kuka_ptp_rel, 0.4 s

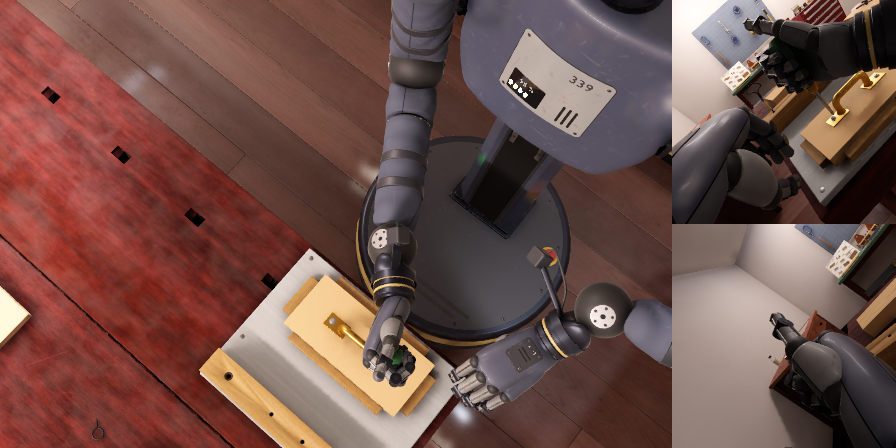R joints -4 -1 -31 99 123 -10 -34, 471 111 166, 22 96 18, 96 -25 11, 0, tips 67 95 79, 22 38 71, 6 33 58, -12 32 51, -27 33 49. L joints 34 64 -82 137 -17 -55 80, 401 152 76, 35 -13 -93, -87 33 -38, 20, tips 15 -29 125, 21 -64 125, 4 -64 125, -12 -65 122, -28 -67 110. Torso joints 811. Base. Camera 600 56 1197, -22 -17 -96, -63 77 1

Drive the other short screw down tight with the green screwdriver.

R: PTP_REL {A1 19.42, A2 15.69, A3 -11.43, A4 -8.82, A5 7.62, A6 -24.64, A7 19.13}
R: SET_index({index_x -0.2, index_y -0.2, index_z 6.3})
R: SET_middle({middle_x -0.9, middle_y -2.2, middle_z 5.0})
R: SET_ring({ring_x 0.0, ring_y -0.9, ring_z 4.5})
R: SET_little({little_x 0.6, little_y -0.9, little_z 3.6})
L: PTP_REL {A1 -0.47, A2 1.02, A3 0.07, A4 0.21, A5 -0.83, A6 0.86, A7 0.83}
